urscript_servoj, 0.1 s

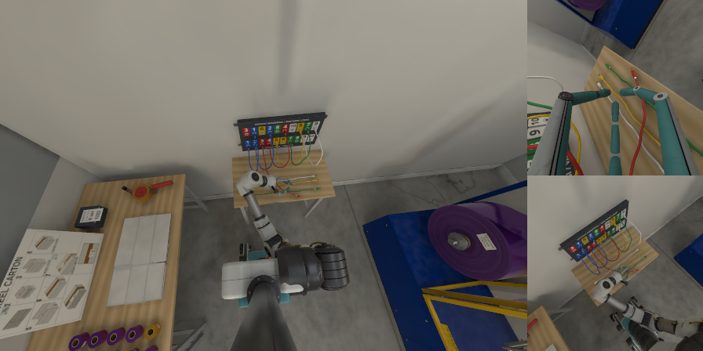R joints 12 -17 -23 92 -66 -113 -92, 469 -198 122, 11 -76 -64, -1 64 -76, 21, tips 0 -17 200, 15 8 200, -15 9 200. Torso joints 432. Base. Camera 43 -7 1137, 45 -4 -89, -9 -100 0
servoj([0.2033, -0.3032, -0.4076, 1.6122, -1.1480, -1.9803, -1.5986])
rq_move(224)
set_thumb([0.000, -0.017, 0.200])
set_index([0.015, 0.008, 0.200])
set_middle([-0.015, 0.009, 0.200])
set_torso([0.432])
set_base([0.000, 0.000, 0.0000])

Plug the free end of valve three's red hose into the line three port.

servoj([0.2806, -0.3283, -0.2351, 1.4333, -1.0938, -2.0116, -1.4304])
set_base([0.000, 0.000, 0.0002])
